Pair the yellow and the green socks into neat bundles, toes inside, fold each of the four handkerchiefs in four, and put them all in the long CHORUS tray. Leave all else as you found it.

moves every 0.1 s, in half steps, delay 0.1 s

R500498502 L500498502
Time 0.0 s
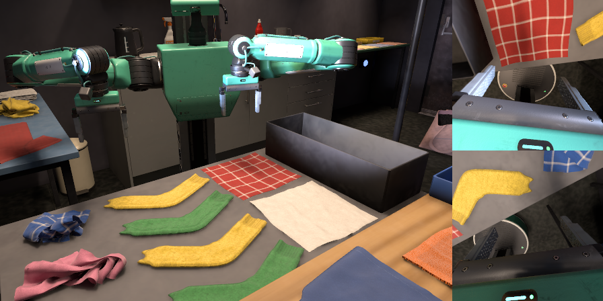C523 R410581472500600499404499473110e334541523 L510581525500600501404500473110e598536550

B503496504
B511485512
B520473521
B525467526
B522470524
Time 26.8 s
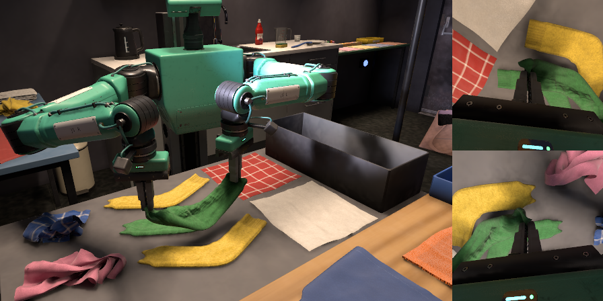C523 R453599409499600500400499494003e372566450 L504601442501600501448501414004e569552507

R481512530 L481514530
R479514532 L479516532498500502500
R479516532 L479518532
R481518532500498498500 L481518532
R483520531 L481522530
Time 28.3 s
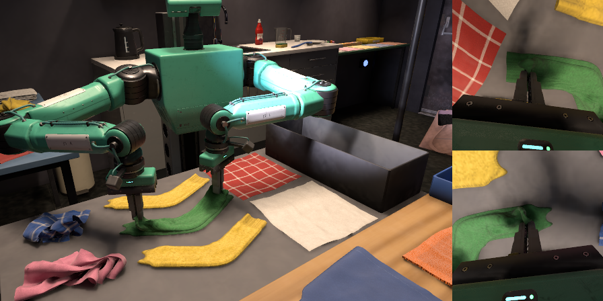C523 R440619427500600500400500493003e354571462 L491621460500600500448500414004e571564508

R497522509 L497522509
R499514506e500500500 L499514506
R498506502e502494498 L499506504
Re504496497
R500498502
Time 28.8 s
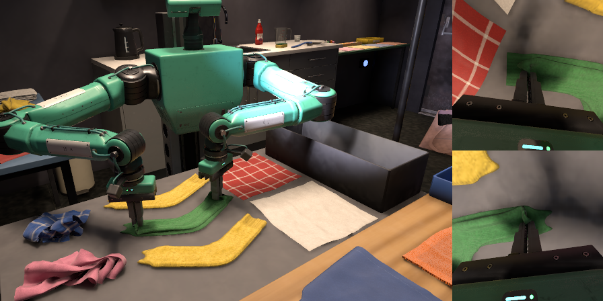C523 R439624429500600500400500493003e353572463 L490627462500600500448500414004e571568508

hold
hold
hold
L502498500
hold
hold
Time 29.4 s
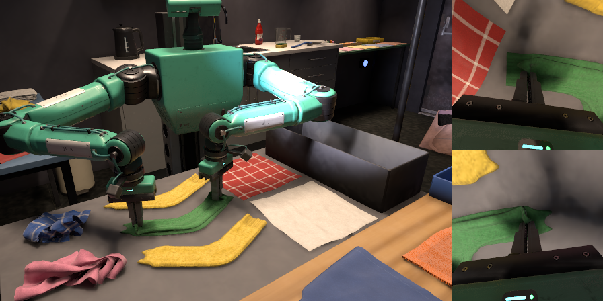C523 R439624429500600500400500493003e353572463 L490627462500600500448500414004e571568508

hold
R498494502500500500540 L501494506500500500540
R494490503500500502540 L504490509500500498540
R488486502500500502540 L506486513498500498533
R486486500500500500525 L509486515e513488506
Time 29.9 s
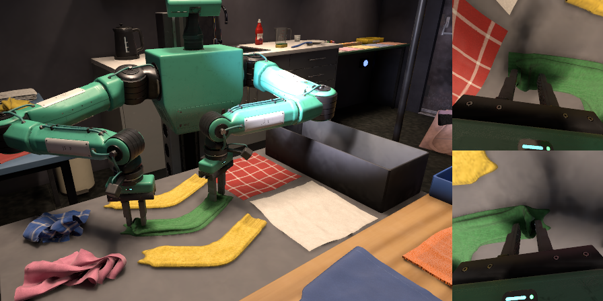C523 R438623429500600500400500493036e353571463 L491626463500600500448500414045e571567509

R484488501 L509486515
R486488502 L507488515
R490490502 L504492513
R494492501 L506494509
R496496501
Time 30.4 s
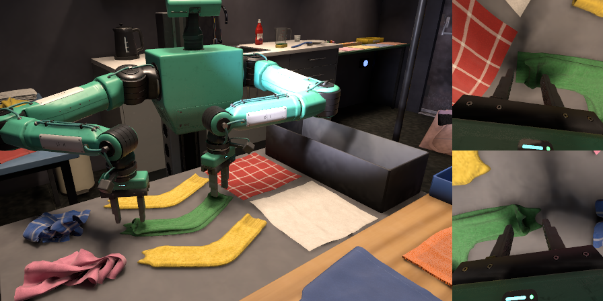C523 R435621429500600500400500493051e350570465 L492623466500600499448500414046e574565510

hold
hold
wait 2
R500500502 L500500502
R500508502 L500508502
R500516502 L500516502
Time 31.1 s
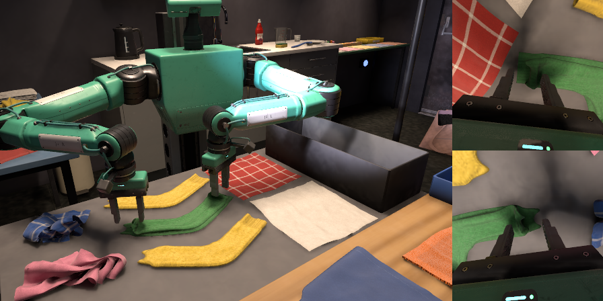C523 R434622428500600500400500493051e349570465 L493624466500600499448500414046e574565510

R502518502 L500520502
R500514502 L500518502
R501510504 L500512502
R501506504 L500506502
R500504502 L500504502
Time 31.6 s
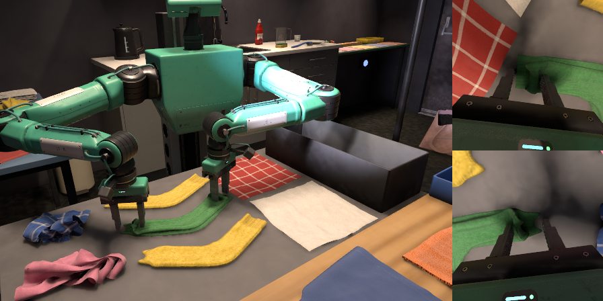C523 R435625429500600500400500493051e349571465 L493628466500600499448500414046e574567510

R500504502 L500504502
R500504502 L500504502
R500502502 L500504502
R500502502 L502504502
R500504502 L502504502
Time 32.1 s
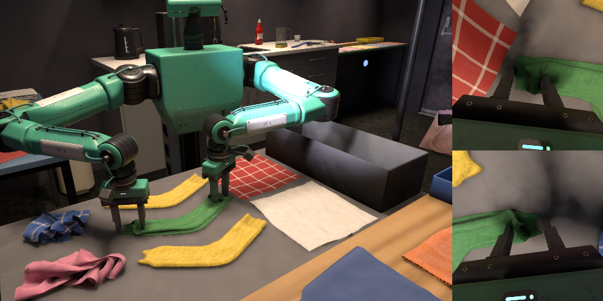C523 R435627429500600500400500493051e349571465 L493629466500600499448500414046e574568510

L500504502
hold
hold
R500502502500500502460 L500504502502500500460
R500502502500500502460 L500504502502500500460
R500502502500500502460 L503504504502500500463
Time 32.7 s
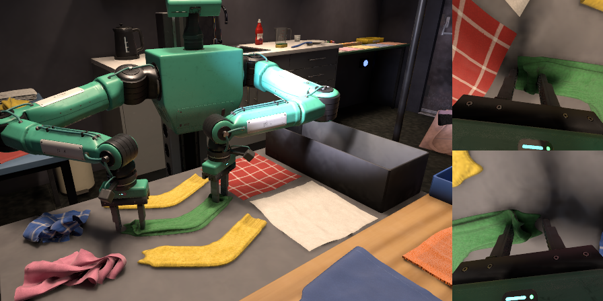C523 R435627429500600500400500493042e349571466 L492629465500600499448499414026e574568510

R498502502500502502469
hold
hold
hold
hold
R496504501
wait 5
L501506504
hold
hold
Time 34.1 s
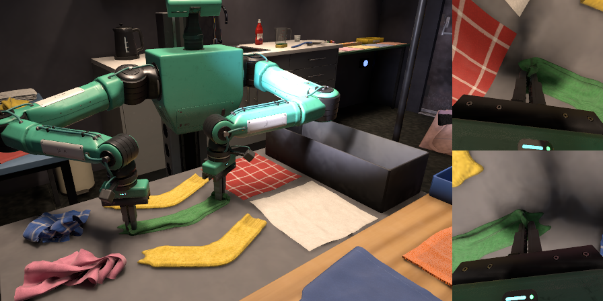C523 R435627429500600500400500493003e350571465 L493629466500600499448499414006e574569510

R498498500498498502540 L501504504502502500500
R498492500498496502540 L500500502502504500500
R500484502500492500535 L498498500502508500500
R505478503500488500500 L495496497502514500500
R509482506498482500500 L493496495500518500500
R514490510498478502500 L490496492500520500500
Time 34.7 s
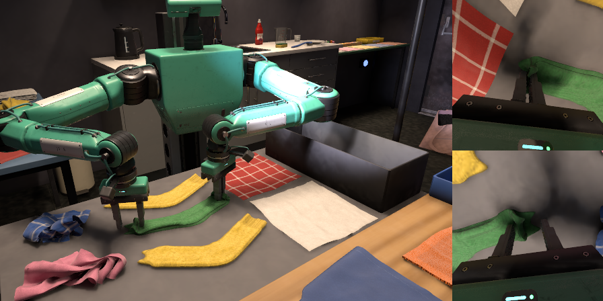C523 R435624429500600500401500488046e350571465 L492629465500600501444501417006e573568510

R516496509500480502500 L490498492500518500500
R516496509500484500500 L493498493500514500500
R514498508500488500500 L495498495498508500500
R511498506500492500500 L497498496498506500500
R507498503500496500500
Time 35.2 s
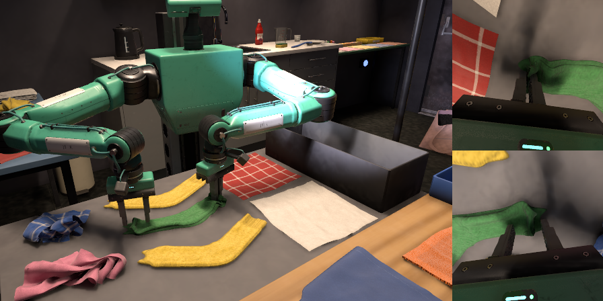C523 R439623430499600500404499472046e353572463 L490628463500600500433500426006e571568508

hold
hold
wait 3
R501502504
R501510504
R500514502
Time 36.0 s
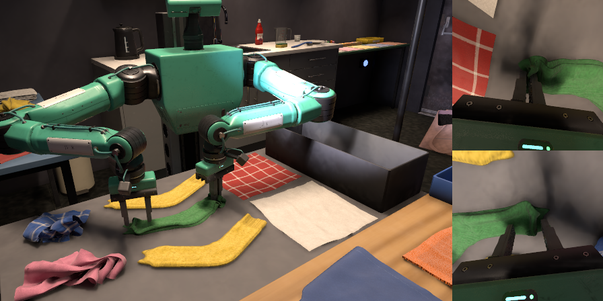C523 R439624430499600500404499471046e353572463 L490628462500600500432500427006e570568508

R500514502
R500512502
R500508502
R500506502
hold
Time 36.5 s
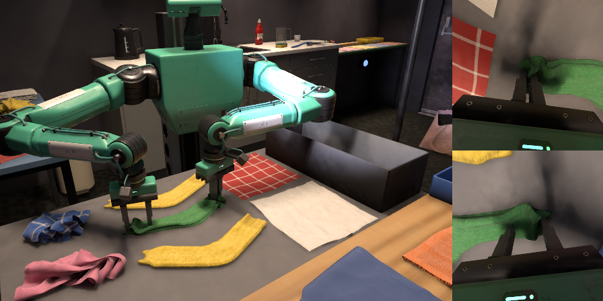C523 R439627430499600500404499471046e353573463 L490628462500600500432500427006e570568508

hold
hold
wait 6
R498502502500500502460
R498502502500500502460
R498504502498500502490
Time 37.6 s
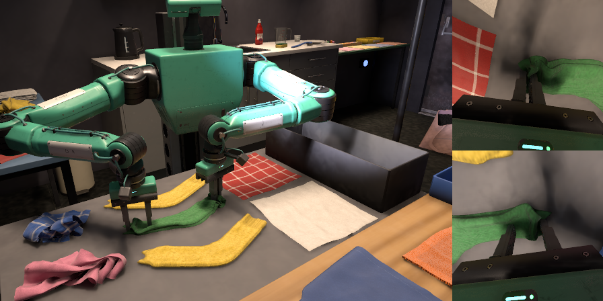C523 R439627430500600500404500471022e353573463 L490628462500600500432500427006e570568508

R498504502498500500494
R500504502500500500490
R500504502500500502493
R500504502500500502494
R500504502500500502494
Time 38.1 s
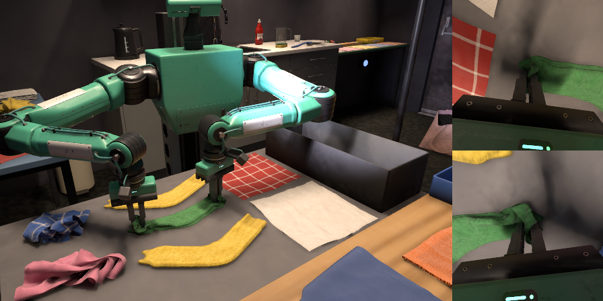C523 R439627430500600500404500471011e352573463 L490628462500600500432500427006e570568508

hold
hold
hold
R498502502500500500490
hold
R498504502
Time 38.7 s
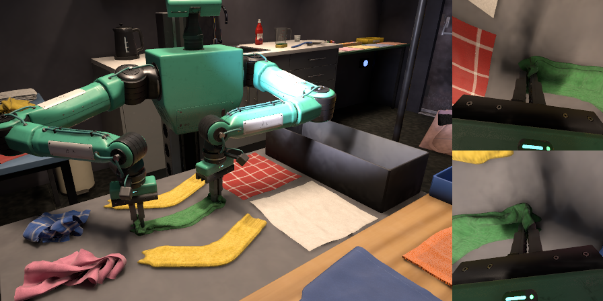C523 R439627430500600500404500471005e353573463 L490628462500600500432500427006e570568508

hold
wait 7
R500496502 L500498502496500503500
R502488502 L500496502493502507500
R509476503500498502500 L501496504488502512500
R513468504500496500500 L501494504484504515500
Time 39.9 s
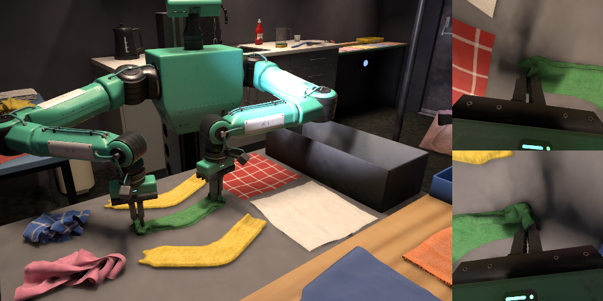C523 R440625430499600500405499470005e353573463 L490628462495600496432494427006e574569510

R519466507498494500500 L503494504482504515500
R521468506498492502500 L502494502484502515500
R524470508499492504500 L500496502486502513500
R526474510499492506500 L500498500486502513500e524510518
R529478513497490505500 L500498502486502513500
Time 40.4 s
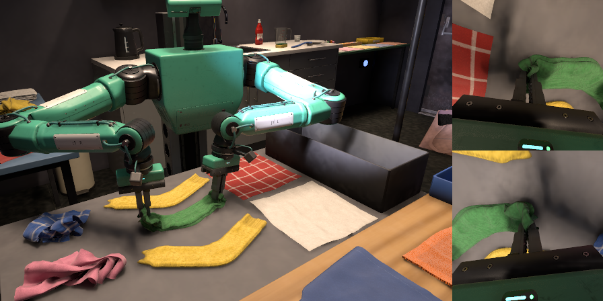C523 R445618432497600499406497465005e357572460 L490627463484597484432477431006e580572514

R529480515497490505500 L500498502488502512500
R529486515497492505500 L500498502488502512500
R533490512499492506500 L500496502488502512500
R533496514497490507500 L502496502488500512500
R535500514497488505500 L502496502488500510500
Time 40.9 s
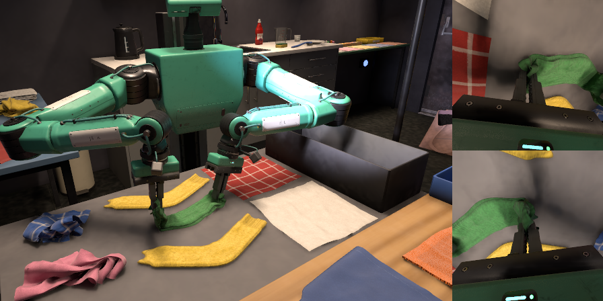C523 R453614434493600497410492458005e365572454 L490627463473593474434463435006e586575520

R533504516497488505500 L500496502488502510500
R531508515497490505500 L500496502488502510500
R531510515497490505500 L500498502488502512500
R531510515497490507500 L500498502488502512500
R529514513497490507500 L500498502492502510500
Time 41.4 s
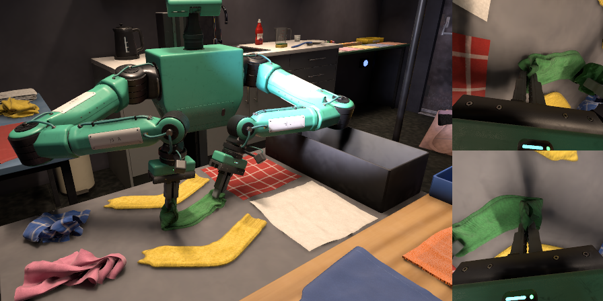C523 R462617438488599493415486449005e377575449 L490626463463586464438448441005e592581526

R526520512497492505500 L500498502493500507500
R520522511
R518520511498498502500 L505504503497500505500
R514516508498498502500 L505504505
R509510506498496502500 L505504505499500504500
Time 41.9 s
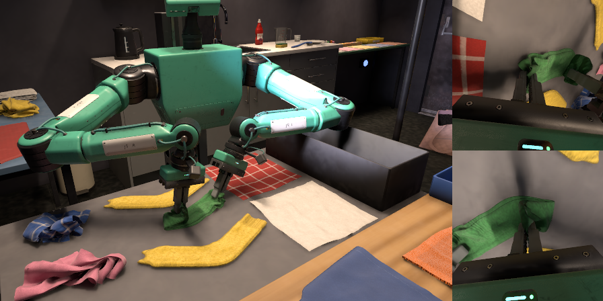C523 R466622440486599491418483446005e382577448 L489626462460583461440444443005e593582528

R502498502500500500500 L502498502500500500500
hold
hold
hold
hold
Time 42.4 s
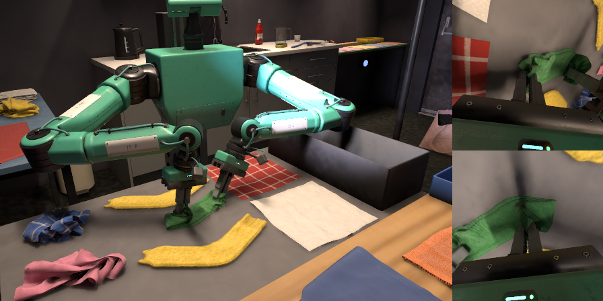C523 R466623440486599491418483446005e382578448 L490626462460583461440444443005e593583528

hold
Le506478497
Le506446489
Le507420484
Le503414483
Le495418483
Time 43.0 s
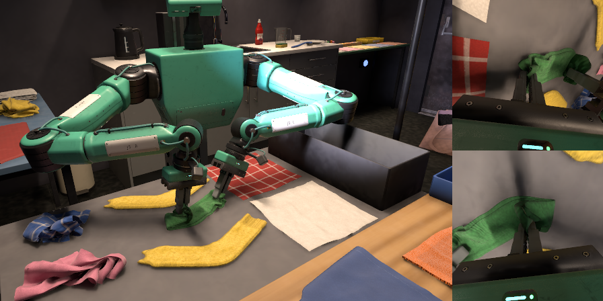C523 R466623440486599491418483446005e382578448 L490627462460583461440444443005e594569525

L498498502e491418483
Re504500499 Le487418484
Le479418483
Le486440490
hold
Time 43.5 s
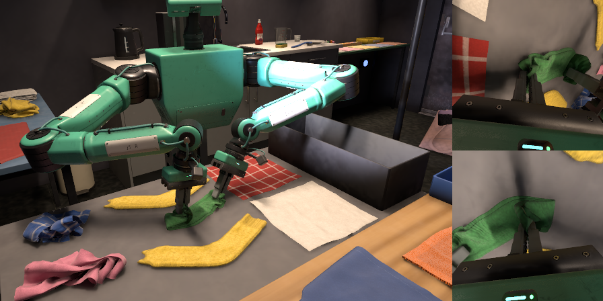C523 R466623440486599491418483446005e382578448 L490627462460583461440444443005e591549521

hold
hold
hold
R500496502500500500521 L500498502498500500500
hold
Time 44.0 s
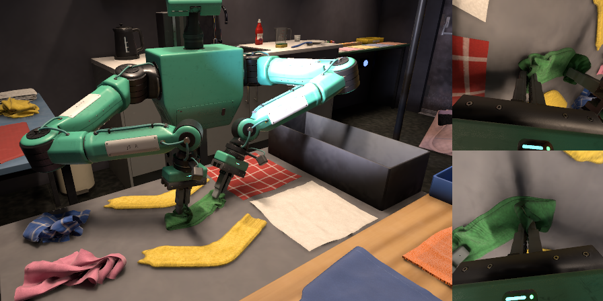C523 R466623440486599491418483446005e382578448 L490627462460583462440444443005e590548521

hold
hold
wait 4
R500500502
hold
hold
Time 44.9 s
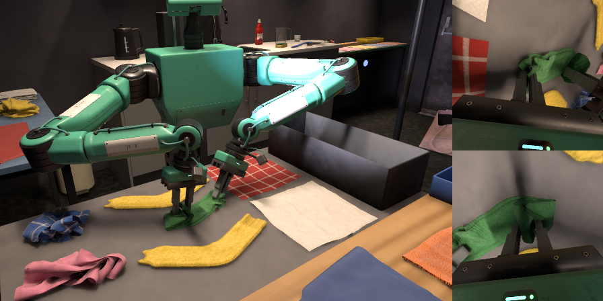C523 R466623440486599491418483446026e382578448 L490627462460583461440444443005e591548521

hold
R500480502502500498500e495482497
R498462498503500493500e487462496
R494450489504504489500e476460500
R488450476506510489500e470474505
R482460454506514489500
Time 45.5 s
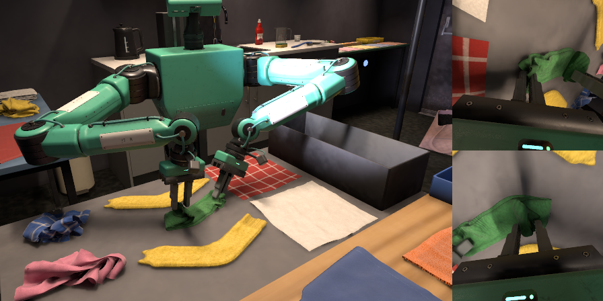C523 R466617439490599493417488446026e379572448 L490627462460583461440444443005e591549521

R479474439505514491500
R480484430503514493500
R479486427503514495500
R479488425503514495500
R479492427501514494500
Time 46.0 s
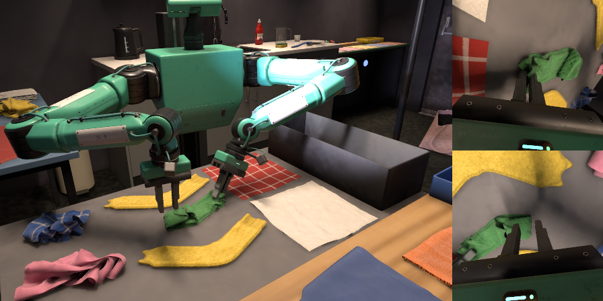C523 R460610423497600499410497457026e374569450 L490627462460583461440444443005e591549521

R483496426499516496500
R485498426500520498500
R488500423498520500500
R488502423498520500500
R490502422498518500500
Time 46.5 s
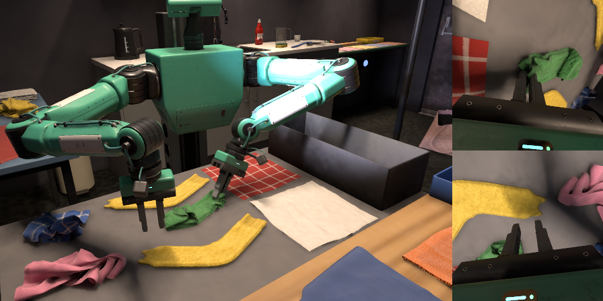C523 R455610401500600500404500473026e377569448 L490627462460583461440444443005e591549521

R493504424498518500500e538494485
R494504430498516500500e540494485
R496504442498514500500e536496487
R496504456498512500500
R499502470498508500500
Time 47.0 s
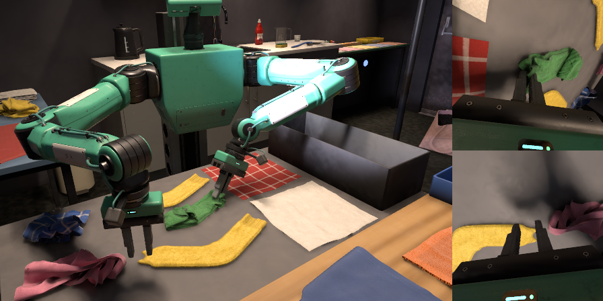C523 R453611383500600500401500487026e385568445 L490627462460583461440444443005e591548521

R500500486
hold
hold
R502498502
R508498501 L505498503 B500499498
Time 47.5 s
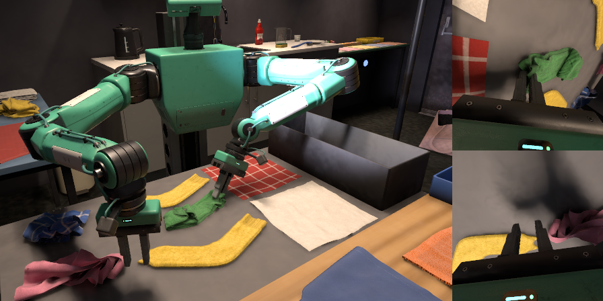C523 R453612380500600500401500490026e386568445 L490627462460583461440444443005e591548521

R516498501500498500500 L513498502500498500500 B499499495
R527496501500496500500 L519498503500496500500 B498499492
R536496500500496500500 L523498506500496500500e512496512 B498498489
R549496500500494500500 L532498507500494500500e522494519 B497497486
R555498498500494500500 L537498504500494500500e524498522 B497497483
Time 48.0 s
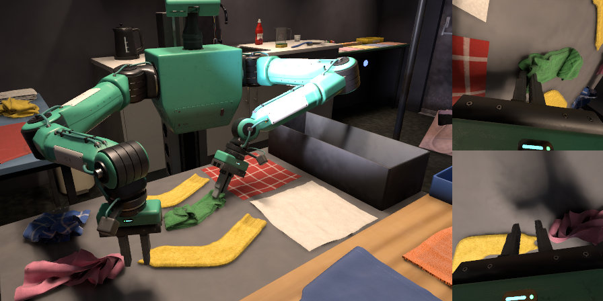C523 R453612380500600500401500490026e387568445 L490627462460583461440444443005e591548521

R563498499498492500500 L541498505498492500500e525500524 B496497481
R571496498498492500500 L546498508498492500500 B496497480
R575496497500492500500 L548498508500492500500 B495496478
R577498499500492500500 L550498507500490500500 B495496477
R579498496498490500500 L552498507500490500500 B495496476
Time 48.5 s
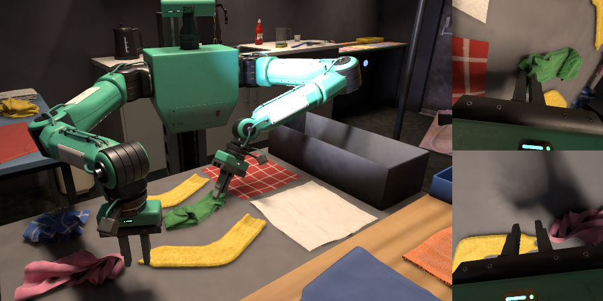C523 R453612380500600500401500490026e390568448 L490627462459583461440444443005e591547520

R579498496498490500500 L550498509500492500500e532498533 B495496477
R577496497500490500500 L552498507500492500500e532496533 B495496477
R573496497500492498500 L548498506500492500500e528498530 B496496478
R567496498498492498500 L544500506500492500500e530498529 B496496479
R561500499498492500500 L540500507500492500500e525502526 B496497481
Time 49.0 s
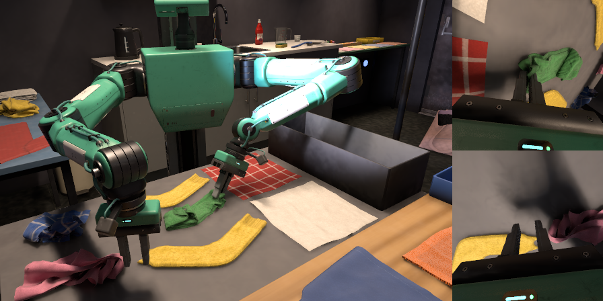C523 R452611380500600500401500490026e395566452 L490626462459583462440444443005e591547518

R553498499500494500500 L534498506498492500500e520502523 B496497483
R547496500500496500500 L529498505498494500500 B497498486
R536498498500496500500e549488501 L523498504500496500500 B498498489
R524498500 L516498501 B499499492
R513498502498498500500 L509500503 B499499495
